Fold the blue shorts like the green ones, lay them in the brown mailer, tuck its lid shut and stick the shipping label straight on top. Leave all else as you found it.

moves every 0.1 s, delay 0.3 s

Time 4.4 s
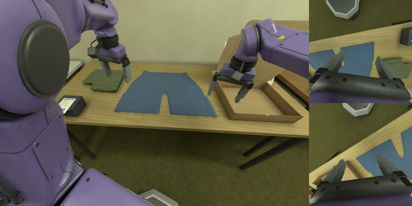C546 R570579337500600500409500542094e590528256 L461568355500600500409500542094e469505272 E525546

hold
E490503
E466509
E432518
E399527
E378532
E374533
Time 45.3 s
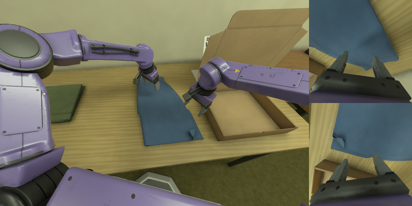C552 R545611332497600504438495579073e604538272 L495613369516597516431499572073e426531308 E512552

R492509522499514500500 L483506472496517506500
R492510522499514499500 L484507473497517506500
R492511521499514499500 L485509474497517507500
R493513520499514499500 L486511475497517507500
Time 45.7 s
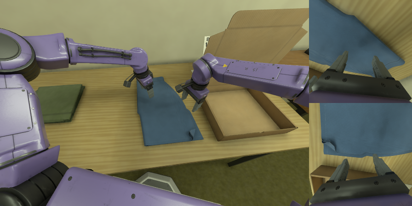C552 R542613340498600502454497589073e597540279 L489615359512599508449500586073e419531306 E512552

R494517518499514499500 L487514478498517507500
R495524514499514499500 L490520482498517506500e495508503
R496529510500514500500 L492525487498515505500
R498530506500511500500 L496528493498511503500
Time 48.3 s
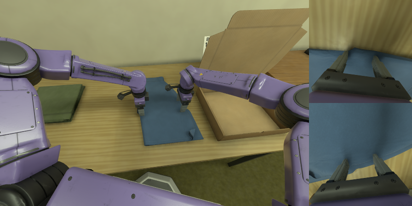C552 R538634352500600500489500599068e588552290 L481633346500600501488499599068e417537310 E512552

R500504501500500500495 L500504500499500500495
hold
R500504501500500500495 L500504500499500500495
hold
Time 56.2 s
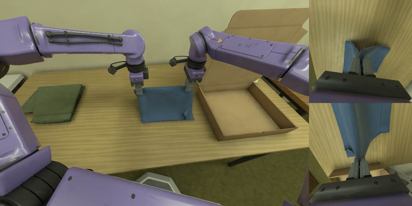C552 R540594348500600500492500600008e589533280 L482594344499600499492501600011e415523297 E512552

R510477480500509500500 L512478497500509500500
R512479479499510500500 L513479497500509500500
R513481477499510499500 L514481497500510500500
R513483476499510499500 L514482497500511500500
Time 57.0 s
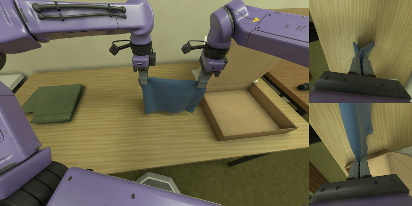C552 R548578334500600500512500599007e598525266 L490578342499600500513501599011e421518295 E512552

R502498497499502500500 Le500503503
hold
L499500500
hold
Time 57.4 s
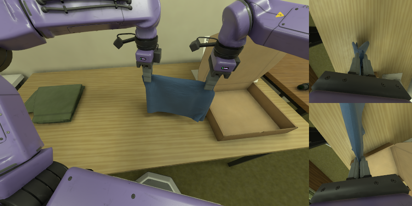C552 R550574329500600500520500598007e601524262 L494574341499600500521501598011e423518296 E512552

hold
hold
hold
hold
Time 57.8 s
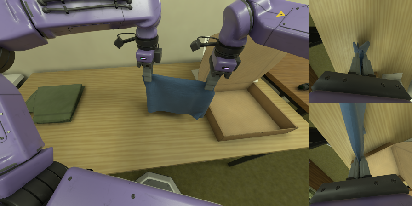C552 R550574329500600499520501598007e601524263 L494574341499600500521501598011e423519297 E512552

hold
R500498499 L500498500
R500492499e499489499 L500492500e500492500
R500483499e499480499 L500483500e500483500
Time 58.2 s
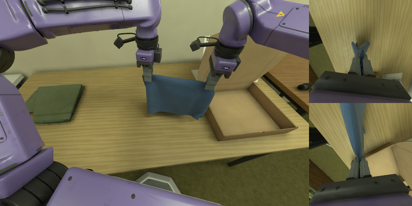C552 R550574329500600499520501598007e601524262 L494574341499600500521501598011e423519296 E512552

R500474500e499473499 L499474499e500475499
R500469499e498473499 L499469499e501473498
R500471499e499474499 L499471499e500475499
R500473500e499475500 L500473500e500476500
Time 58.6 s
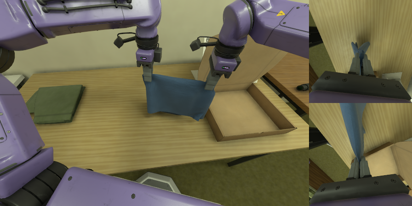C552 R550574329500600499520501598007e601523262 L494574341499600500521501598011e423519296 E512552

R500475500e500476500 L500475500e500476500
R500476500e500476500 L500476500e500476500
R500477499e500476500 L500477500e500476500
R500482499e502478501 L500482499e499478502
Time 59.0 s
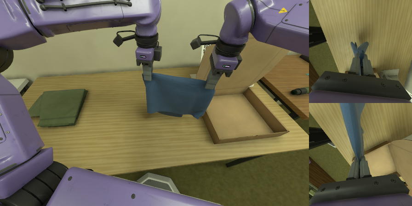C552 R550573329500600499520501598007e600522262 L494573341499600500521500598011e423517296 E512552

R500489500e502485501 L500489499e499485502
Le499493501
hold
hold
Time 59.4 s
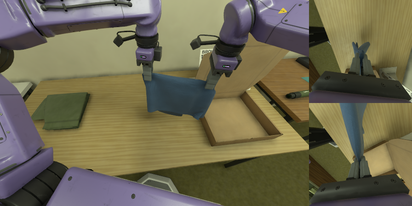C552 R550574329500600499520501598007e601524262 L494575341499600500521500598011e423519297 E512552

hold
hold
hold
B497500495
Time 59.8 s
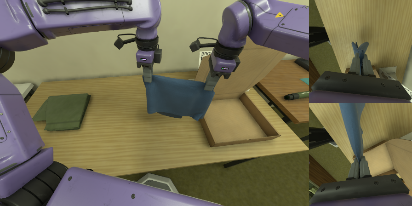C552 R550575329500600499520501598007e601524262 L494575341499600500521501598011e423519296 E512552

B488500483
R501499498 L500499499 B477501465
B467502449
R503497493501501500500 L502496494 B459502438
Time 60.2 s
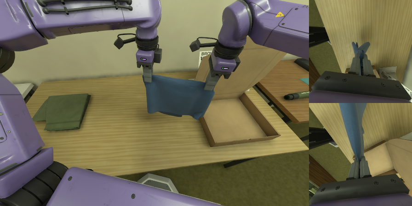C552 R550575329500600499520501598007e601523261 L494575341499600499521501598011e423519295 E512552

B454503434
R500499498 B453503431
L498500500 B456503434
B461502443
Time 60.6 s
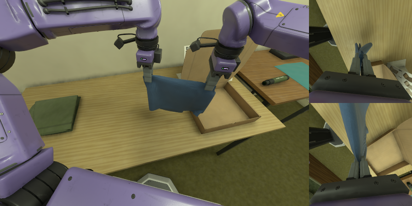C552 R551575329500600499521501598007e601524257 L494575341499600499521501598011e424519296 E512552

L499500501 B469502454
R499500502 B479501469
B490500486
R498501504 L497501504 B498500494
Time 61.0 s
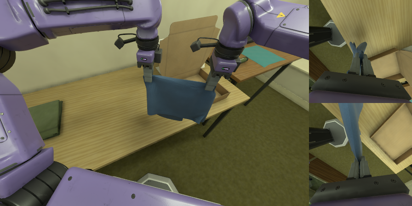C552 R551575329500600499521501598007e601524260 L494575341499600500521500598011e424519297 E512552

B503500487
R499500502 B504500474
L502499499 B505500461
R504499497 L504498497 B505500451
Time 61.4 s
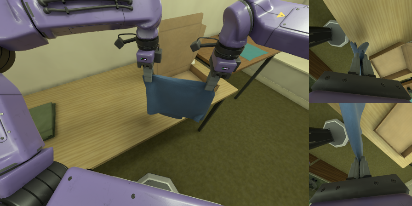C552 R551575329500600499521501598007e601524262 L494575341499600500521500598011e424519298 E512552

B507500443
L501499500 B508500436
B509500430
R501499500 B509500424
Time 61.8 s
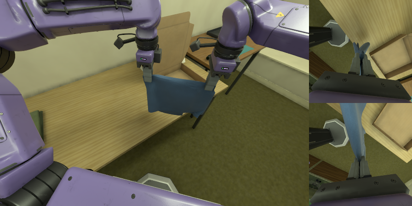C552 R550575329500600499521501598007e602524260 L494575341499600500521501598011e425519299 E512552

B509500420
L502499498500501500500 B510499417
B510499417
B510499419
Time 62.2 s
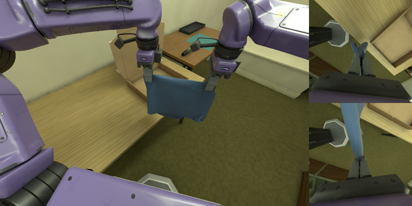C552 R551575329500600499521501598007e601524262 L494575341499600499521501598011e424519296 E512552

B509499422
B509500426
B509500432
B508500439
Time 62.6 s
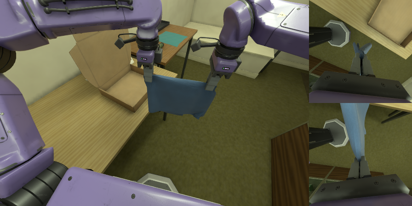C552 R551575329500600499521501598007e602524259 L494575341499600499521501598010e426519299 E512552

R499500500 B507500447
L498499500 B505500457
B504500468
L497499499500499500500 B502500479
